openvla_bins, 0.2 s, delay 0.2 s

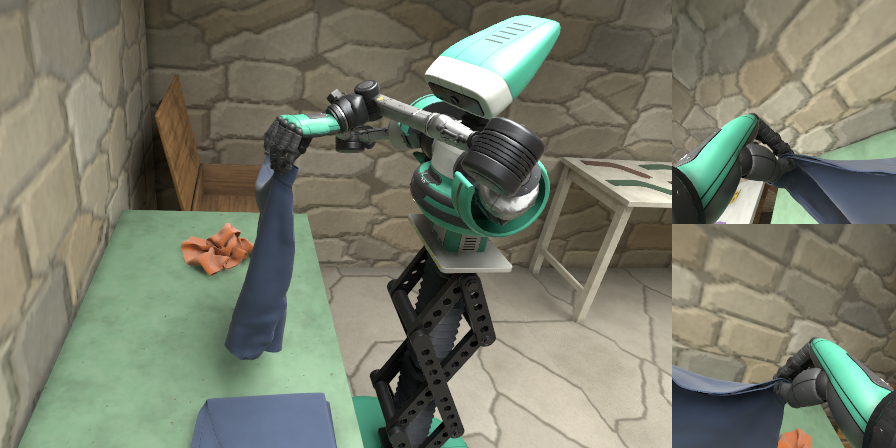R -166 -184 1266, -64 76 11, -77 -62 -16, 0, tips 15 38 124, 22 50 126, 4 48 125, -13 47 121, -28 48 109. L -112 -116 984, -49 85 20, 76 30 58, 0, tips 16 -37 125, 21 -52 126, 7 -49 126, -12 -47 122, -28 -49 109. Base. Camera 1750, 11 -88 -47

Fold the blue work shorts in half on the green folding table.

135 118 129 147 122 117 0 128 128 128 128 128 128 128 128 128 128 128 128 128 128 128 136 134 132 127 142 135 0 128 128 128 128 128 128 128 128 128 128 128 128 128 128 128 128 128 128
